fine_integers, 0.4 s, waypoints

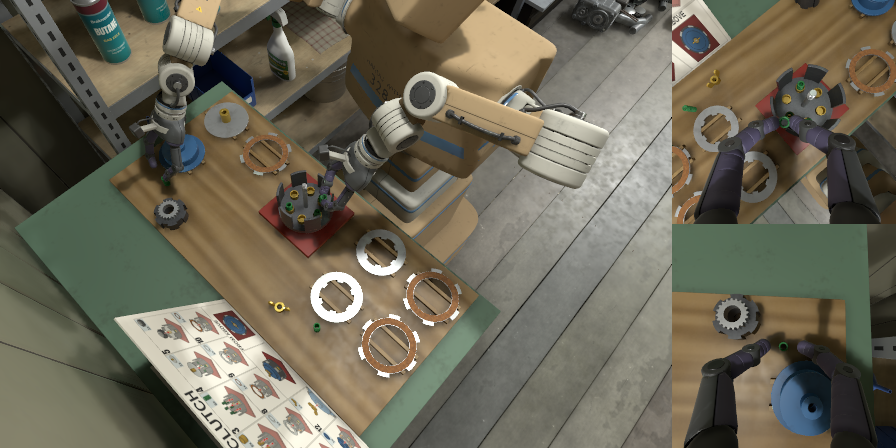R 603 -266 76, 50 2 -87, 4 -100 0, 31, tips 0 -24 146, 0 23 146. L 415 71 156, 41 -29 -87, -60 -80 -1, 9, tips 0 14 146, 0 -12 146. Base. Camera 731 404 970, -32 -30 -90, -72 70 2
60294,-26627,7557,-30259,-671,-8049,3066,0,-2381,14562,0,2345,14635,41510,7124,15596,27485,-9124,7451,915,0,1360,14563,0,-1215,14587,0,0,0

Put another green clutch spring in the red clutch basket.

60283,-26712,7605,-30265,-665,-8048,3037,0,-2337,14555,0,2354,14629,38717,783,13013,26819,-10395,7198,0,0,668,14294,0,-256,14206,-3,-13,-4
